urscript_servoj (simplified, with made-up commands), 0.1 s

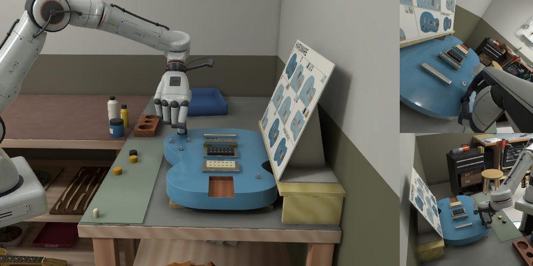R joints 1 31 82 -65 111 95, 610 -127 66, 0 0 -100, -59 -81 0, 7, tips 24 46 154, 26 86 156, 9 64 89, -14 61 79, -31 59 72. Torso joints 429. Base. Camera -5 -1145 512, 52 78 -35, 83 -56 0
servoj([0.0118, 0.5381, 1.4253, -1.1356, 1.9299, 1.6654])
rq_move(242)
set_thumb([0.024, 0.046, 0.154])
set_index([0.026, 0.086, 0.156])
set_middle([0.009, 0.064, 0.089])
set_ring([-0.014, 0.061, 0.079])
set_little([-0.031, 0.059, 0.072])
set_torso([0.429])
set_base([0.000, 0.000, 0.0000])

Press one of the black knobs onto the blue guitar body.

servoj([0.0132, 0.5383, 1.4265, -1.1339, 1.9272, 1.6656])
rq_move(255)
set_thumb([0.025, 0.056, 0.150])
set_index([0.027, 0.076, 0.152])
set_ring([-0.014, 0.062, 0.079])
set_little([-0.030, 0.059, 0.072])
set_base([0.000, 0.000, 0.0003])
